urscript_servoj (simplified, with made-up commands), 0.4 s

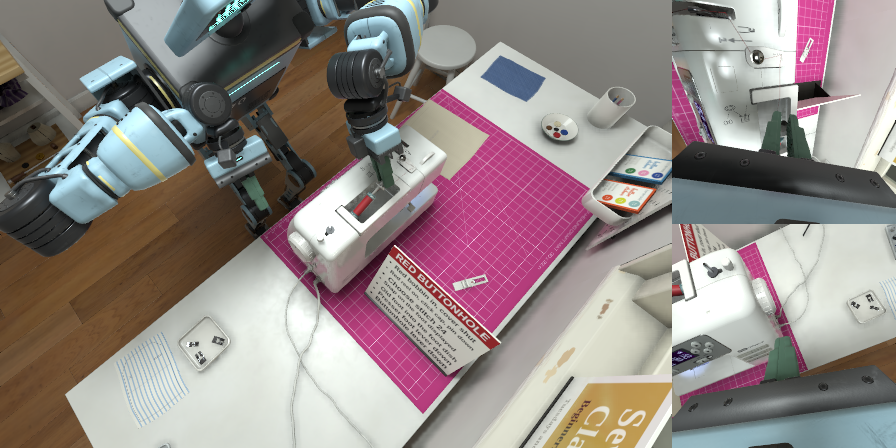R joints 147 46 -86 137 -97 99 -81, 442 -188 276, 57 -11 -82, -19 -98 0, 0. L joints 149 13 -93 84 90 -85 -33, 593 12 314, 45 -3 -89, 86 -24 44, 10. Torso joints 319. Base. Camera 802 -298 896, -32 27 -91, 69 72 -3
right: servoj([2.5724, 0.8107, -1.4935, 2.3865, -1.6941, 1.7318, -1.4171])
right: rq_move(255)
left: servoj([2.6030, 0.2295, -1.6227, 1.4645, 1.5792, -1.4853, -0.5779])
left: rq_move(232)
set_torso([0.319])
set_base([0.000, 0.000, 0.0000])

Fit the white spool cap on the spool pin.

right: rq_move(249)
left: servoj([2.5849, 0.1783, -1.6250, 1.4340, 1.5634, -1.4771, -0.5564])
left: rq_move(238)
